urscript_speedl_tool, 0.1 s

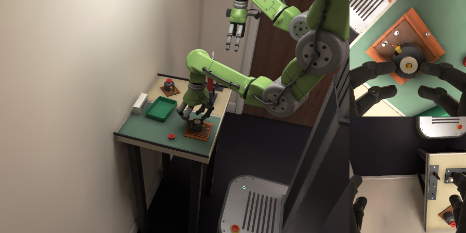R 267 557 1190, 0 100 0, -34 0 -94, 126, tips 18 -74 147, 18 74 147, -18 74 147, -18 -74 147. L 75 722 845, 0 100 0, -87 0 -49, 31, tips 18 23 131, 18 -24 131, -18 -22 130, -18 23 130. Base. Camera 761, 0 64 77, 100 0 0

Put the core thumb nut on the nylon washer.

speedl(in_tool([-0.058, 0.062, 0.019, 0.00, 0.00, -0.74]), a=5) # right
rq_move(32) # right
set_thumb([0.000, 0.040, 0.001]) # right
set_index([0.000, -0.035, 0.001]) # right
set_middle([0.000, -0.035, 0.001]) # right
set_ring([0.000, 0.035, 0.001]) # right
speedl(in_tool([0.018, 0.028, -0.066, 0.00, 0.01, -0.09]), a=5) # left
rq_move(194) # left
set_thumb([0.000, 0.000, 0.000]) # left
set_index([0.000, 0.000, 0.000]) # left
set_middle([0.000, 0.000, 0.000]) # left
set_ring([0.000, 0.000, 0.000]) # left
set_base([0.000, 0.000, 0.00])
